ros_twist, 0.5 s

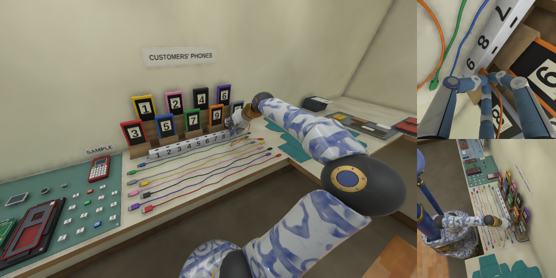R 530 -269 62, 69 -2 -72, 72 4 69, 1, tips 0 -6 141, 9 5 145, -7 4 146. Base. Head -26 35. Camera 19 112 415, 74 -36 -57, -44 -90 0

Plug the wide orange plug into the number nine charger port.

twist: {linear: {x: -0.001, y: 0.000, z: 0.007}, angular: {x: 0.00, y: 0.00, z: 0.00}}
gripper: {position: 0.027}
thumb: {thumb_x: 0.000, thumb_y: -0.040, thumb_z: 0.012}
index: {index_x: 0.057, index_y: 0.035, index_z: 0.025}
middle: {middle_x: -0.064, middle_y: 0.038, middle_z: 0.027}
cmd_vel: {linear: {x: 0.000, y: 0.000}, angular: {z: 0.000}}
head: {pan: 0.00, tilt: 0.00}
